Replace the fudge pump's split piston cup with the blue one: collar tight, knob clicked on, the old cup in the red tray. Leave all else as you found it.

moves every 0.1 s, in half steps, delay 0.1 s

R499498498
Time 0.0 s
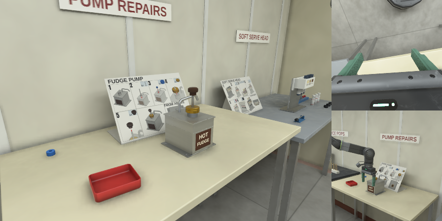C516 R647526408500600500417500444110e640434322

B503502500
R499500498 B510506500
B520511500
B530516501
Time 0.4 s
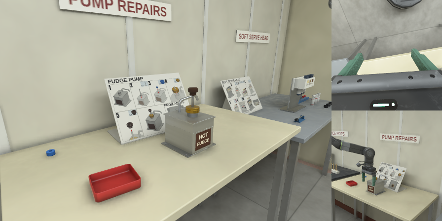C516 R644526409500600500417500445110e638434323

B539521501
B547525501
B552528501
B555530502
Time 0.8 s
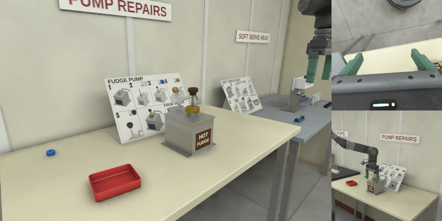C516 R625526419500600500417500444110e621434331

B557531502
B558531501
B556530501
B552528501
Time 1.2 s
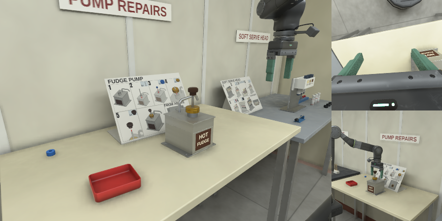C516 R599526432500600500417500444110e596434345

B546525501
B539522501
B531517501
B521512501
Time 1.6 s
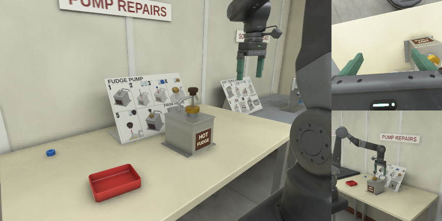C516 R579526442500600500417500444110e575434355

B511506500
hold
hold
hold
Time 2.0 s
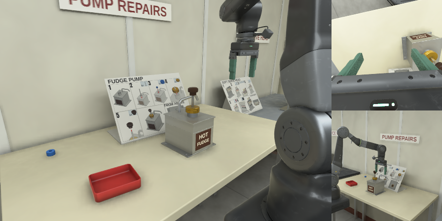C516 R575526444500600500417500444110e569434358

hold
hold
hold
hold
R482500496500510500460
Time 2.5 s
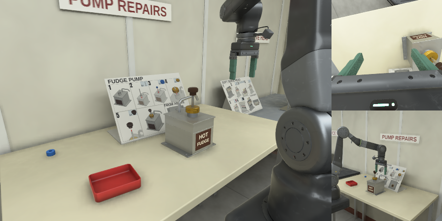C516 R575526444500600500417500444110e569434358

R459500493500522500460
R433500490500536500460
R413502489500546500500
R402502487500552500500
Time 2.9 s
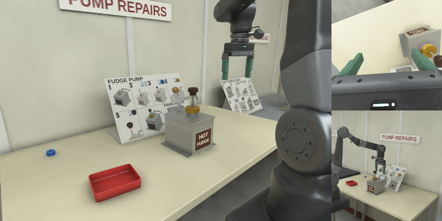C516 R567526443500600500409500458110e567434357

R400502487501554502466
R400502487501554502500
R400502487501556502500
R400502487500556500500
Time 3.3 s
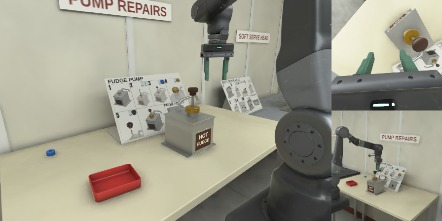C516 R546527441500600500400500496057e562434356

R406502487500552500500
R426500490501540502500
R453500494501526502500
R477500496501514502500
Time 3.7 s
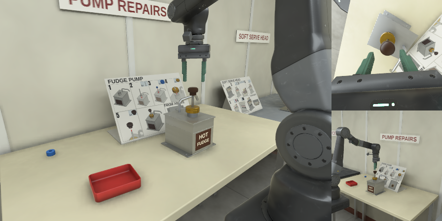C516 R526528438501600500406501533057e556435358

hold
hold
hold
hold
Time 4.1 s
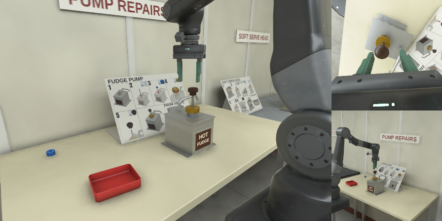C516 R523528438500600500408500539057e556435358

hold
hold
R503498497
hold
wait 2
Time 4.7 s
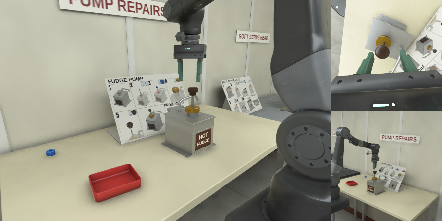C516 R523528437500600500408500539057e556435358

R511512500
R520526501
R520538501
R511542500
R506538498
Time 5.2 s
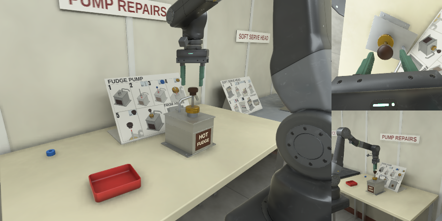C516 R526533438500600500408500539057e556436359

R504530499
R501518497
hold
hold
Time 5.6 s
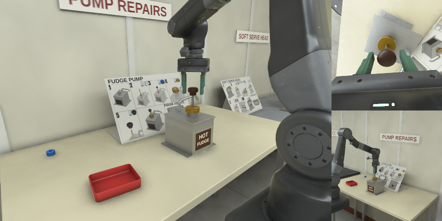C516 R527540438500600500408500539057e554437362

R502498499500500500460
R502498499500500500460
R501498497500500500460
hold
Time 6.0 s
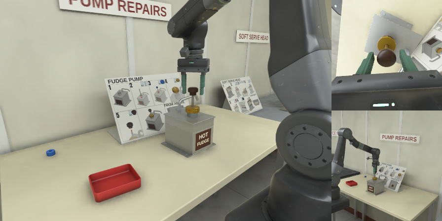C516 R527540438500600500408500539057e554437362

R499500498500500500460
R500500500500500500490
R500500500500500500490
R501500497500500500490
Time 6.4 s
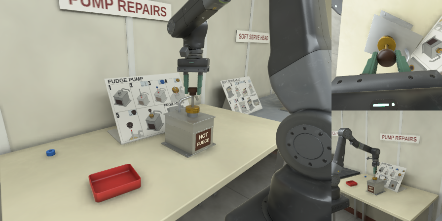C516 R527540438500600500408500539038e554437362

hold
hold
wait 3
R500488500
R500474500
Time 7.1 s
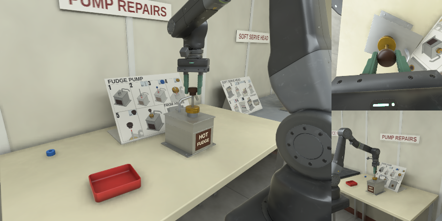C516 R527540438500600500408500539038e554437362

R501460497
R501452497
R501450497
R501452497
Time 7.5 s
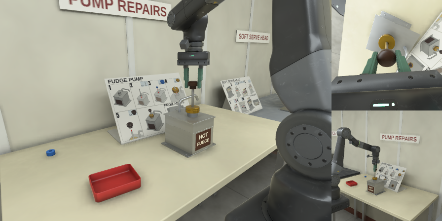C516 R527532438500600500408500539038e556436359

R501460497
R500466500
R499480498
hold
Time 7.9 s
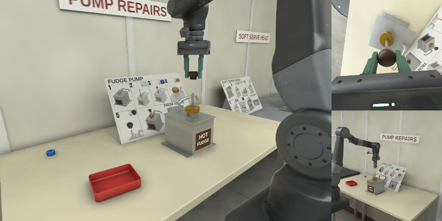C516 R527524438500600500408500539038e558435356

hold
R502500499
hold
R497508492500502500500
R491524482500508500500
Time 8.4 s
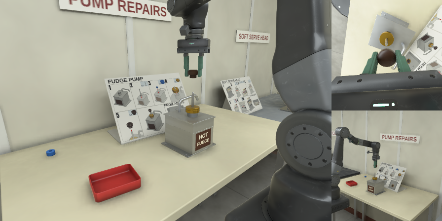C516 R527523438500600500408500539038e558435356

R481546471500514500500
R470568460501520502500
R465584451501524502500
R464588447500526500500
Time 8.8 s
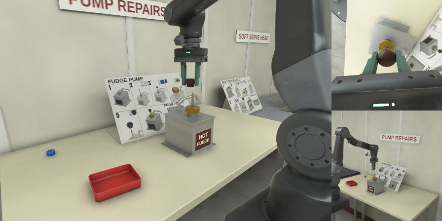C516 R523533433500600500412500548038e556435356

R464588447500526500500
R464586447500526500500
R466586448501524502500
R465586449501524502500
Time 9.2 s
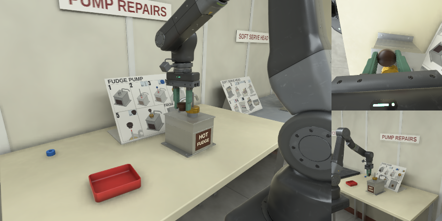C516 R515553421501600500424501564038e549436358

R465586449500526500500
R465588449500526500500
R468590452501524502500
R475592460501524502500
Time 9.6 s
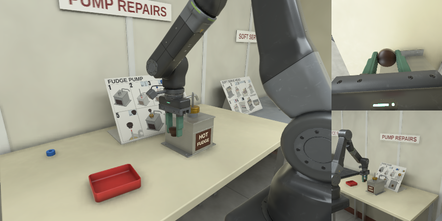C516 R507572410501600500437501578038e538441362

R484580474501520502500
R494558489501512502500
R501538497
R502526499
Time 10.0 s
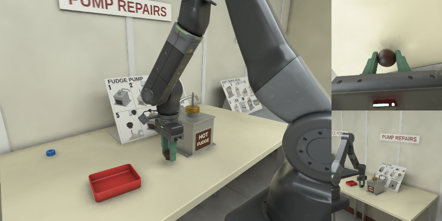C516 R503590404500600500449500586038e525449368

R502514499500500500516
R502504499
hold
hold
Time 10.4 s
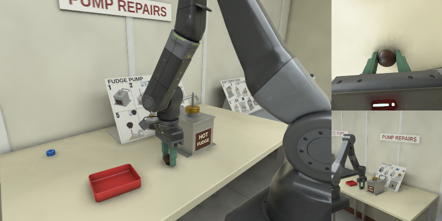C516 R503593404500600500450500586038e522451370

hold
hold
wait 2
R502480499
R502458499500502500516
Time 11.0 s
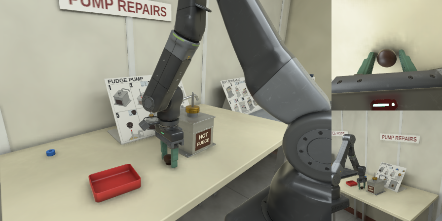C516 R503594404500600500449500586054e522451370

R502430499500510500500
R503412501500520500500
R506402506500528500500
R511398513500534500500
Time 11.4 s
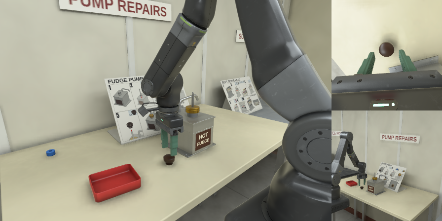C516 R503580404500600500456500590054e532444363

R518400521500538500500
R523404528500542500500
R528410537500544500500
R533414545499544498500
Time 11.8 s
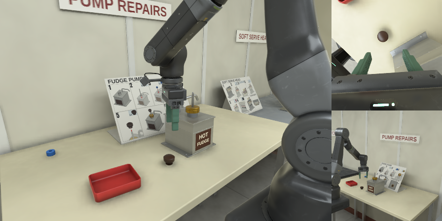C516 R506558409500600500484500599070e546436354

R540422551499544498500
R544428556500546500500
R546430562500546500500
R547436564500546500500
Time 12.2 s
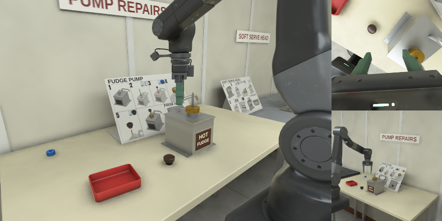C516 R514540420500600500518500598070e555434352

R549448565500550500500
R548466563499554498500
R533514545499550498500
R517560524502540499500
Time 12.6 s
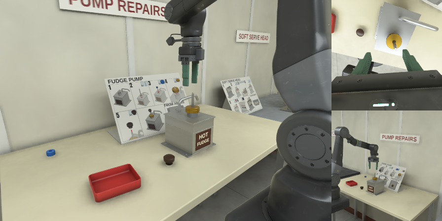C516 R525529435500600499553501585070e557435356

R506576506502524499500
R503570501
R501568497
R501566497
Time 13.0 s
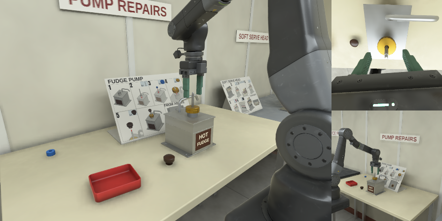C516 R527543438500600499569500572070e553437363

R501556497
R501542497
R501522497
hold
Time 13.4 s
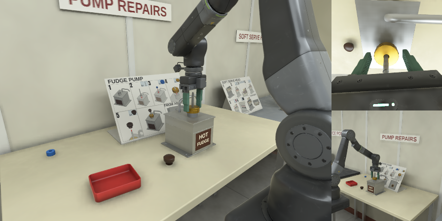C516 R527556438500600500569500572070e550440369

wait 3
R499498498500500500460
R499498498500500500460
R501500497500500500460
hold
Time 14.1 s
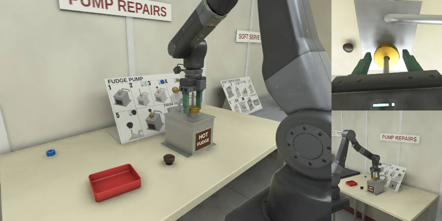C516 R527557438500600500569500572070e549440370

hold
R502498499500500500460
R502498499500492500490
R500498500500454500490
